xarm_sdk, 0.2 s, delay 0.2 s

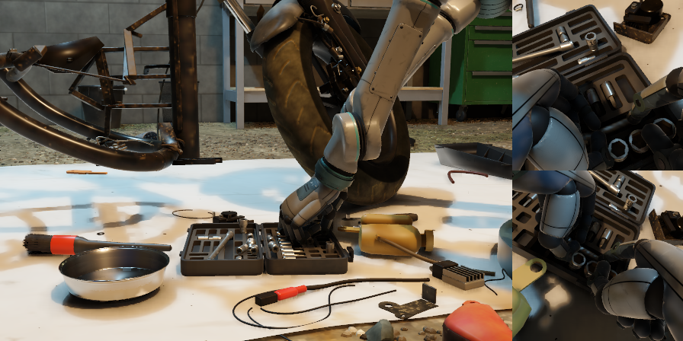R 539 77 33, -34 8 -94, 80 54 -25, 0, tips 32 78 94, 29 111 115, 5 29 74, -8 26 69, -19 28 64. L 562 155 12, 2 -41 -91, -81 -55 23, 0, tips 17 -38 104, 20 -54 103, 7 -34 83, -8 -30 75, -18 -32 67. Camera 127 1023 294, 52 -84 -16, -85 -53 0
right.set_servo_cartesian([538.7, 77.1, 33.0, -165.0, -14.2, 120.0])
right.set_gripper_position(0)
right.move_thumb(32.3, 78.4, 94.4)
right.move_index(28.5, 110.6, 115.2)
right.move_middle(5.4, 28.6, 74.0)
right.move_ring(-8.0, 26.0, 68.8)
right.move_little(-19.0, 28.3, 64.1)
left.set_servo_cartesian([562.3, 155.1, 12.3, 166.0, -20.3, -50.9])
left.set_gripper_position(0)
left.move_thumb(17.4, -37.7, 104.1)
left.move_index(19.5, -54.0, 102.6)
left.move_middle(6.6, -34.4, 82.8)
left.move_ring(-8.5, -30.5, 74.9)
left.move_little(-17.9, -31.5, 66.7)

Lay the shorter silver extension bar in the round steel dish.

right.set_servo_cartesian([524.2, 66.9, 85.5, -163.9, -13.9, 119.9])
right.move_thumb(32.5, 78.3, 95.3)
right.move_index(28.4, 109.4, 115.8)
right.move_middle(5.3, 28.5, 74.4)
right.move_ring(-8.4, 25.7, 69.1)
right.move_little(-18.4, 28.3, 64.2)
left.set_servo_cartesian([561.6, 155.1, 23.5, 165.9, -20.3, -50.9])
left.move_thumb(17.5, -40.1, 102.3)
left.move_index(19.5, -51.6, 101.8)
left.move_middle(6.6, -34.1, 78.7)
left.move_ring(-8.4, -29.2, 69.8)
left.move_little(-16.7, -31.2, 63.6)
